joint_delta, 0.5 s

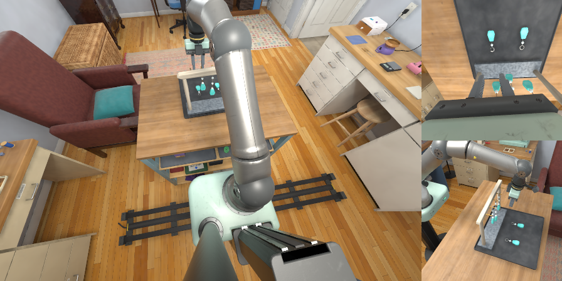R joints -6 45 1 60 3 83 4, 656 87 212, -15 5 -99, 4 -100 -6, 33. Torso joints 577. Camera -6 139 688, 44 -8 -89, -17 -98 0

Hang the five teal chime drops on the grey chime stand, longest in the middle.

R481635488427481470521500
